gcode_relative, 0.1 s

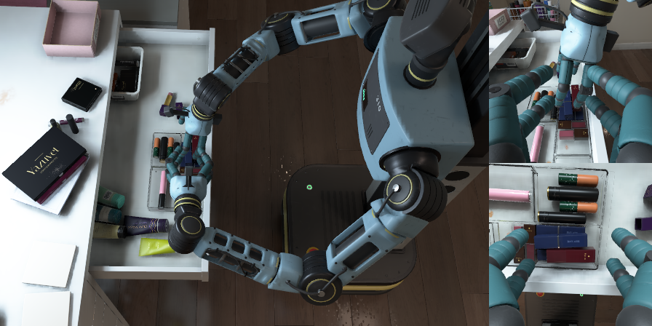R 540 -38 734, 29 1 -96, 5 -100 0, 83, tips 19 -50 131, 19 49 131, -19 49 131, -19 -49 131. L 530 63 823, 2 -97 -26, -100 0 -5, 34, tips 19 25 131, 19 -25 131, -19 -25 131, -19 25 131. Camera 463 655 1978, -5 -45 -89, -100 0 5

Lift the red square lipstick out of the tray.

T1 G91 G1 X-0.3 Y0.4 Z-5.8 A0.0 B0.0 C0.0 S82.7
T2 G91 G1 X0.0 Y0.0 Z0.0 A0.0 B0.0 C0.0 S33.8
